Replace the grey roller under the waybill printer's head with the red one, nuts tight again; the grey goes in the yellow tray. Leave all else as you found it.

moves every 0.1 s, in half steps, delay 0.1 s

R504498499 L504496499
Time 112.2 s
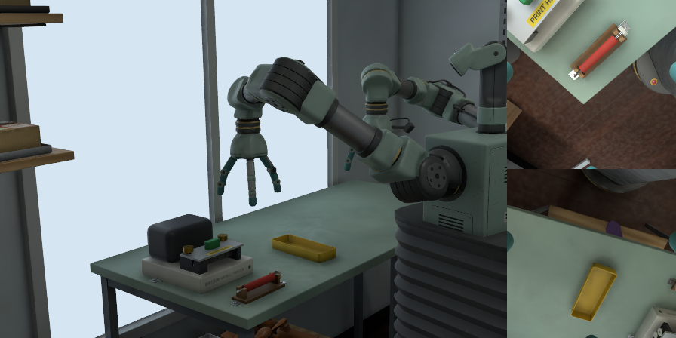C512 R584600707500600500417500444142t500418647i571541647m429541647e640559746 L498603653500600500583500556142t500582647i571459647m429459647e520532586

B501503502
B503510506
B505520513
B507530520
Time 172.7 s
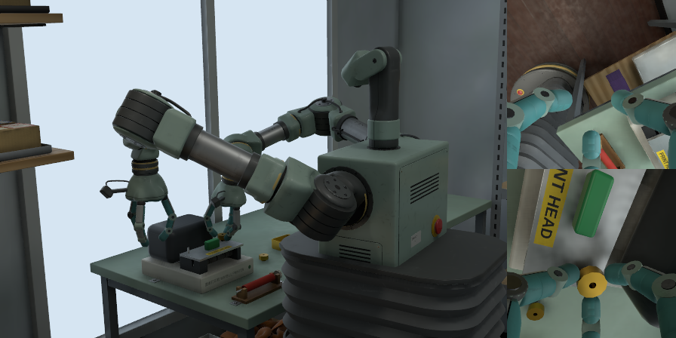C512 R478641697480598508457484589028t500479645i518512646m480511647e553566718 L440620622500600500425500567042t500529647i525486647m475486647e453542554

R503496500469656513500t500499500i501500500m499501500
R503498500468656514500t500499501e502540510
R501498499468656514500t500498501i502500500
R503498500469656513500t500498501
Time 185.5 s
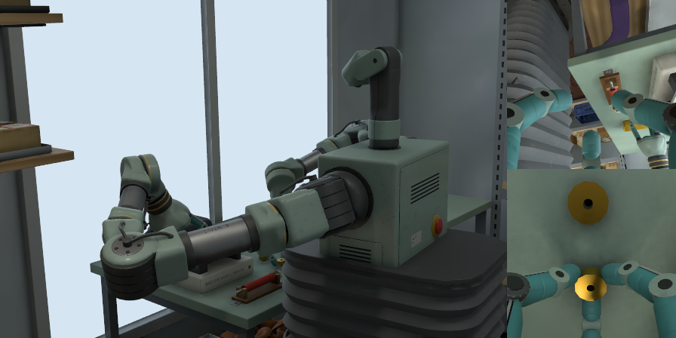C512 R518665704500600500596500527022t500480646i517509645m484509646e580583731 L467626609537587533417515553042t500529647i525486647m475485647e448598524

L530488568484520521500e469436609
L526488558483518522500e475428599
R503498500t500509496i489493495m509494496e499502499 L520486550483516525500e482422594
Ri490494495m508494496e497504500 L515490543482514526500e490424588
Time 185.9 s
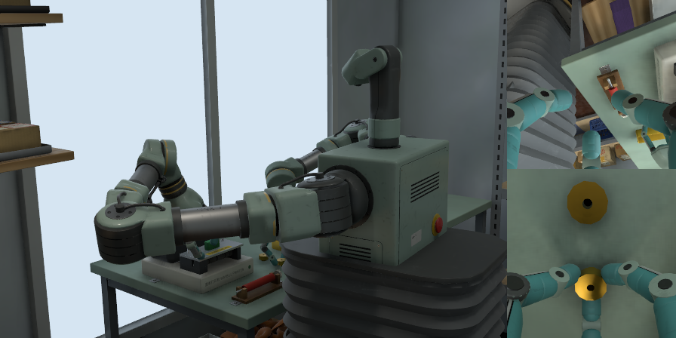C512 R518665704500600500596500526022t500480646i517509645m484509646e580583731 L470625619530593521421512561042t500529647i525486647m475485647e443587540

L510488536483512528500e497420581
L506488529483510528500e502422572
L501488523484508526500e506428562
Rt500510496i489492494m511493495 L498486517486506525500e508436553
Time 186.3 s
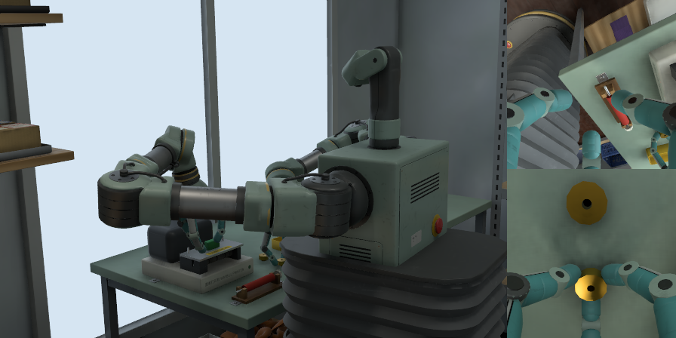C512 R518665704500600500596500527022t500481645i516509645m483509646e580583731 L471623624518598511424507564042t500529647i525486647m475485647e443578549

Rt500508496i490493495m509495496 L495488514487506523500e511440548
L495488512490504520500e512446540
L495490509490502518500e512454535
L496490504492502515500e510462525
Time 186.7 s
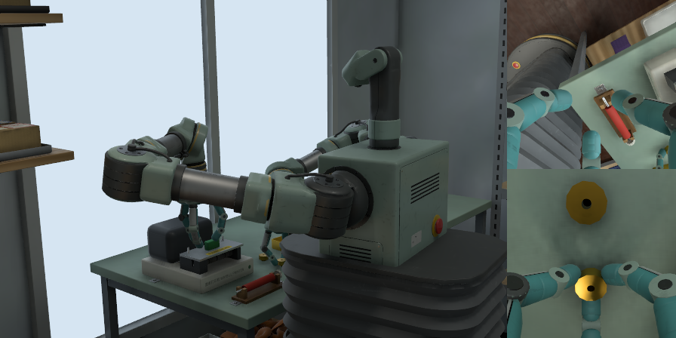C512 R518665704500600500596500527022t500480645i516509645m484509646e580583731 L470622626506600504425502566042t500529647i525486647m475485647e444568557

L496492502493500510500
L497492500496500507500
hold
hold
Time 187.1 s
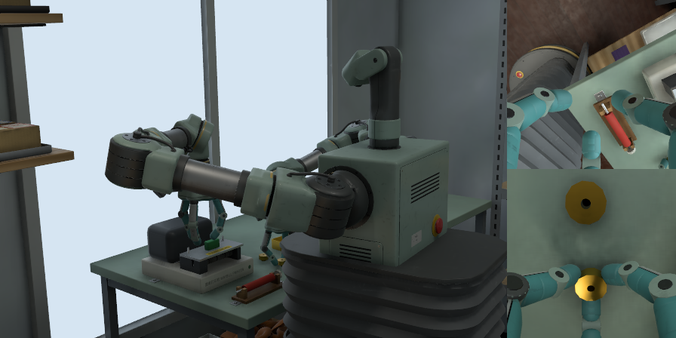C512 R518665704500600500596500526022t500480645i516509645m484509646e580583731 L469621627501600500425501566042t500529647i525486647m475485647e446563560

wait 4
L500498497
hold
hold
L502500521
L505502551
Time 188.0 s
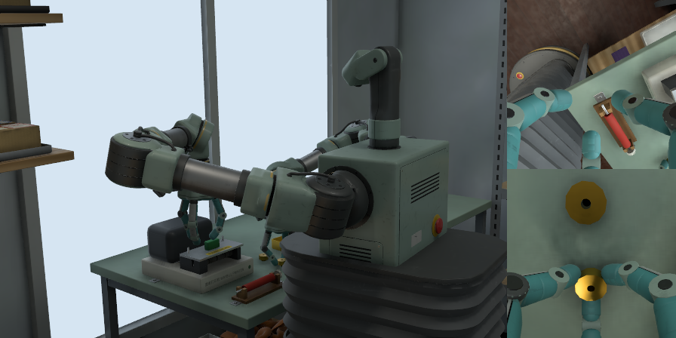C512 R518665704500600500596500526022t500480645i516509645m484509646e580583731 L468621627500600500425500566042t500529647i525486647m475485647e446562561

L509506594
L512508627
L515510651501502501500
L517510661
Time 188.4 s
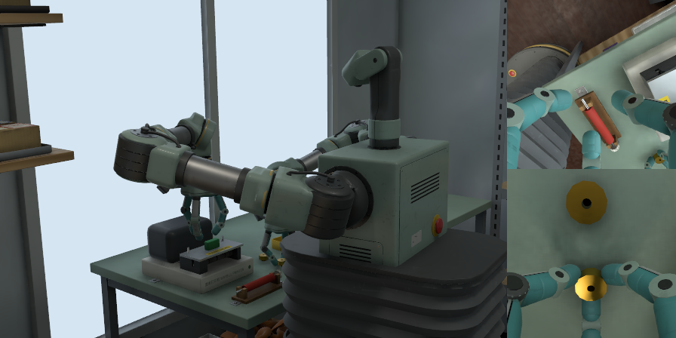C512 R518665704500600500596500526022t500481645i516509645m483509646e580583731 L469622641500600500425501566042t500529647i525486647m475485647e447563572

L517510663
Rt500509497i488492494m511493495 L515514662
Rt500508497i490493495m509494496 L514536645
L512562621
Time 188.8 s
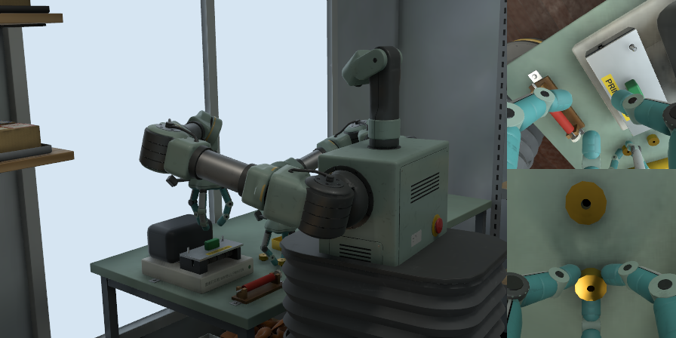C512 R518665704500600500596500527022t500480645i516509645m483509646e580583731 L471624667500600500426500567042t500529647i525486647m475485647e456564595

Rm510494495 L508578577
Rt500510496i488492494m512493494 L503582538
Rt500512495i486491493m514492493 L501572511
Ri486491492m515492492 L500558500
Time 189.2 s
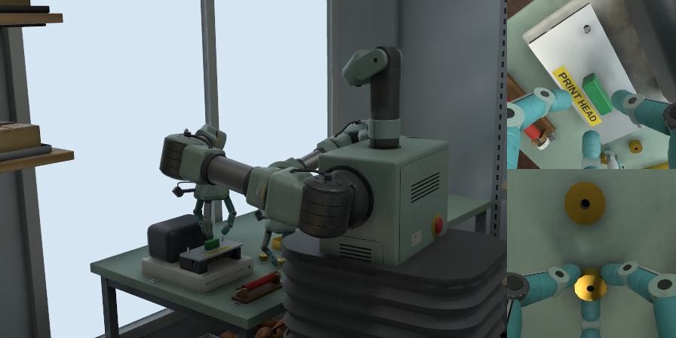C512 R518665704500600500596500527022t500480645i516509645m483509646e580583731 L472637680500600500426500567042t500529647i525486647m475485647e463573610

Rt500510496i488492494m512493494 L501536499
Rt500508497i491494495m509495496
hold
Rt500509496i490493494m510494495
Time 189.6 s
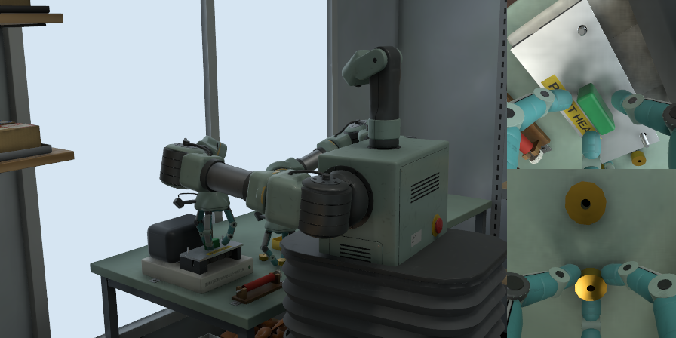C512 R518665704500600500596500527022t500480646i516509646m484509646e580583731 L472642680500600500426500567042t500529647i525486647m475485647e463576610

Rt500510495i488492493m512493493
Rt500508496i490494495m509495495
hold
Rt500508497
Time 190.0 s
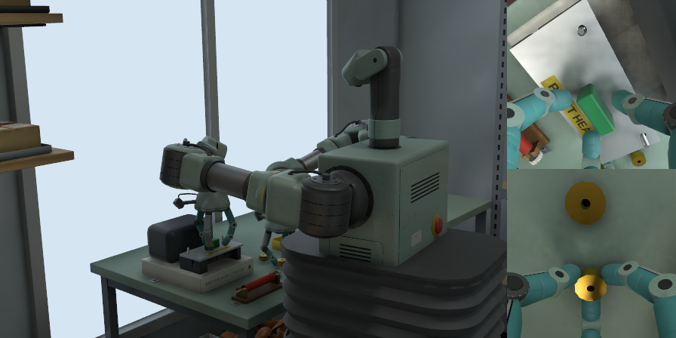C512 R518665704500600500596500526022t500480645i516509645m484509646e580583731 L472642680500600500426500567042t500529647i525486647m475485647e463576610

L500498494
hold
hold
hold
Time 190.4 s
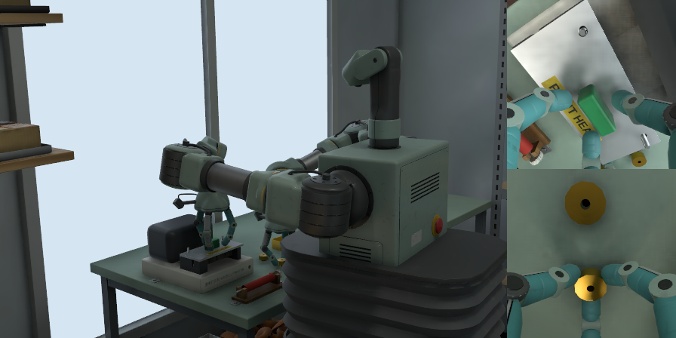C512 R518665704500600500596500527022t500480645i516509645m483509646e580583731 L472642680500600500426500567042t500529647i525486647m475485647e463576610

hold
Rt500504498i495497498m505497498 Lt500491500i492504500m508505500
Rt500499500i499500500m501500500 Lt500488500i489506500m511506500
Rt500498500i501501500m499501500 Lt500498499i497502499m503502499
Rt500497500i502501500m498501500 Lt500493497i490506496m509506496
Rt500497500i503502500m497502500 Lt500489495i486509492m514508492
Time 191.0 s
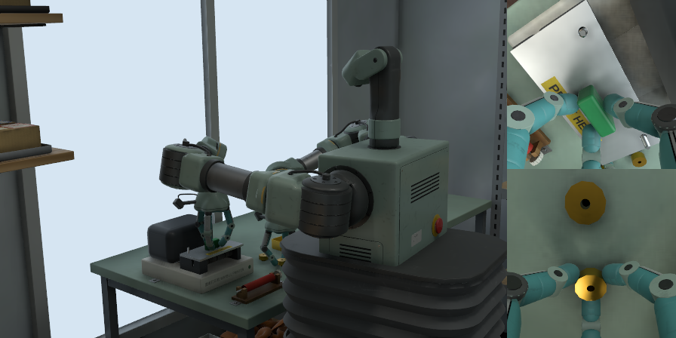C512 R518665704500600500596500526025t500479646i517510646m482510646e580583731 L472642680500600500426500567025t500521647i517490647m483490647e463576610

Rt500493500i507504500m493504500 Lt500483494i480511490m519511490
Rt500494501 Lt500485494i486510492m514509492
Ri505503501m495503501 Lt500485493i493510495m507509496
Rt500498501i503502501 L501496496i496510496m504510497
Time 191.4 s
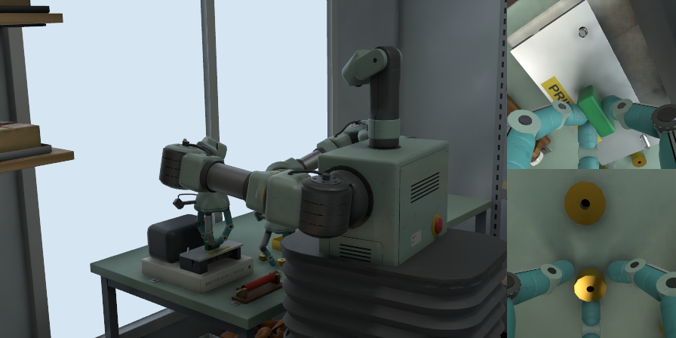C512 R518665704500600500596500526039t500472646i523514646m476513646e580583731 L472643680500600500426500567011t500519646i506492643m493492642e463576610

Rm498501500 Li496511496
Rm498502500 L501490496m503511496
L500478497i497512495
L500464497
Ri501501500 L501456499m502511496
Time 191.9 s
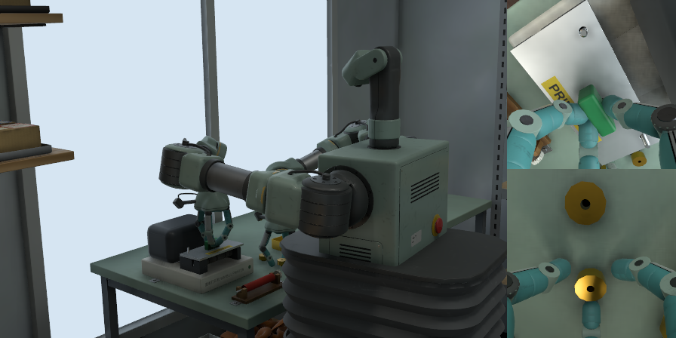C512 R518665704500600500596500526043t500471647i525515646m474515647e580583731 L472641680500600500426500567011t500519646i507493643m493493643e463575610

R500486497i502501500 L501442496t500485493i491508494m508508494
R500466497500502500500 L500422492
R500436497500510500500i501500500m500499500 L486414471
R501406499500524500500 L464422432
